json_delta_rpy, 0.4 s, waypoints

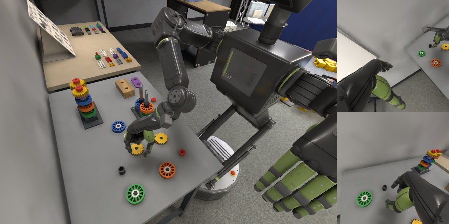R 582 51 107, 28 28 -92, 69 -72 -1, 23, tips 15 21 125, 15 73 126, 6 44 74, -10 40 66, -22 38 59. L 417 326 309, 0 0 -100, -100 0 0, 96, tips 15 12 123, 21 -106 124, 4 -106 125, -13 -107 122, -28 -104 102. Base. Camera 669 310 565, -42 -57 -71, -84 53 7

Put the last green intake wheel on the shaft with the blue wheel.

{"right": {"position": {"x": 43.1, "y": 64.6, "z": -53.1}, "rotation": {"roll": 0.5, "pitch": -0.6, "yaw": 17.1}, "thumb": {"thumb_x": 0.0, "thumb_y": 0.1, "thumb_z": 0.0}, "index": {"index_x": -0.2, "index_y": -0.2, "index_z": 0.0}, "middle": {"middle_x": 0.0, "middle_y": 0.1, "middle_z": 0.3}, "ring": {"ring_x": 0.0, "ring_y": 0.0, "ring_z": 0.2}, "little": {"little_x": 0.3, "little_y": 0.8, "little_z": -0.4}}, "left": {"position": {"x": -0.3, "y": 0.2, "z": 0.1}}, "base": {"forward": -0.1, "left": -0.2, "turn_left": 0.0}}
